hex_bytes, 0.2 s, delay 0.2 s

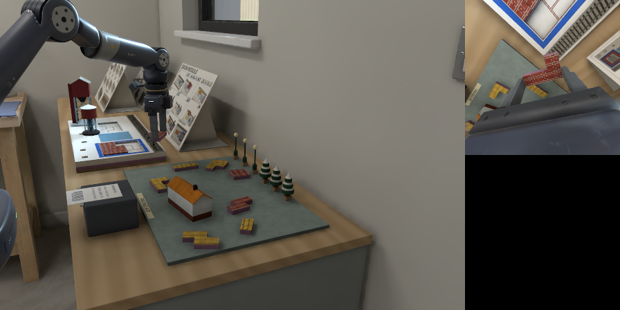R -228 340 1188, 1 100 -1, 12 1 99, 76. Base. Camera 452, 0 33 94, 100 -1 0

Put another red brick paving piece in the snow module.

9849BC84E80E7F75C65C2800800800
